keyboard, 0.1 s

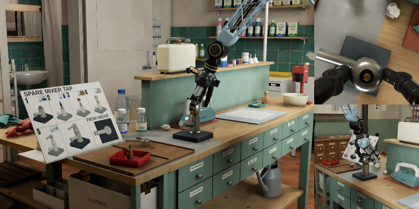R 178 322 1858, -34 93 17, 38 -3 93, 43, tips 0 -35 175, 30 95 176, 0 32 178, -30 95 176. Camera 482, 0 17 99, 100 0 0

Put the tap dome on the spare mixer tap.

> d1 f2 x15
